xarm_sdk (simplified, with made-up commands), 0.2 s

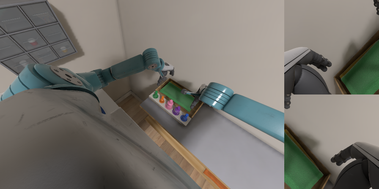R 502 40 156, 11 1 -99, 99 13 11, 96, tips 15 -12 123, 21 102 125, 4 106 125. L 503 247 158, 11 -1 -99, -99 12 -11, 96, tips 15 12 123, 21 -106 124, 4 -106 126. Base. Camera 101 51 583, 41 41 -82, 71 -71 0
right.set_servo_cartesian([502.0, 40.5, 156.5, 173.9, 0.0, 97.6])
right.set_gripper_position(850)
right.move_thumb(14.9, -12.3, 123.0)
right.move_index(20.9, 102.1, 125.4)
right.move_middle(4.0, 106.3, 125.1)
left.set_servo_cartesian([503.4, 247.2, 157.5, -173.6, 0.2, -97.0])
left.set_gripper_position(850)
left.move_thumb(15.0, 12.3, 122.9)
left.move_index(21.1, -105.7, 124.2)
left.move_middle(3.6, -105.8, 125.9)
base.move(0.0, 0.0, 0.0)

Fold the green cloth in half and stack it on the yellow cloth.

finish()
